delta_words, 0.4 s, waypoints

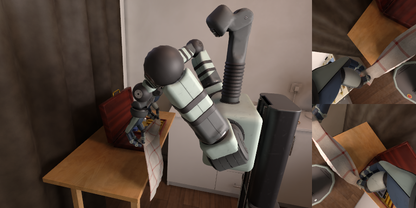R 6 384 861, 44 89 -12, -86 46 23, 1, tips 13 34 103, 18 48 105, 4 47 104, -11 44 102. L -51 401 666, 45 88 -12, 88 -46 -8, 0, tips 13 -36 103, 18 -48 105, 4 -47 104, -11 -43 102. Base. Camera 637, 0 34 94, 100 -1 0

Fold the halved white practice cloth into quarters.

R left 66 down 60 away 17 tipaway 4 tipleft 14 close 1t500507498i500495498m499499500r500501500 L left 60 down 59 away 16 tipaway 4 tipleft 14t500495498i499504499m500501499r500499500 B500500501
